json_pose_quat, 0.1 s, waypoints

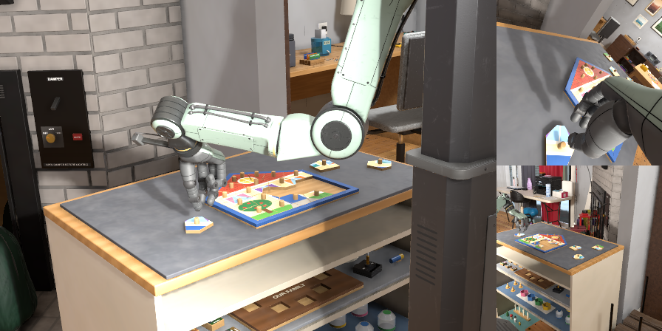R 493 214 66, 0 -1 -100, 54 -84 1, 19, tips 19 37 149, 31 75 150, 8 75 150, -13 48 80. Base. Camera -801 851 615, 82 -48 -31, -52 -85 -5
{"arm": {"position": [0.493, 0.214, 0.066], "rotation": [0.005, 0.960, 0.281, 0.000], "gripper": 0.019, "thumb": [0.019, 0.037, 0.149], "index": [0.031, 0.075, 0.150], "middle": [0.008, 0.075, 0.150], "ring": [-0.013, 0.048, 0.080]}, "base": [0.000, 0.000, 0.000]}

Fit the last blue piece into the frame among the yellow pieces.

{"arm": {"position": [0.484, 0.234, 0.059], "rotation": [0.001, 0.950, 0.312, -0.002], "thumb": [0.019, 0.038, 0.149], "middle": [0.008, 0.074, 0.150], "ring": [-0.013, 0.048, 0.079]}}
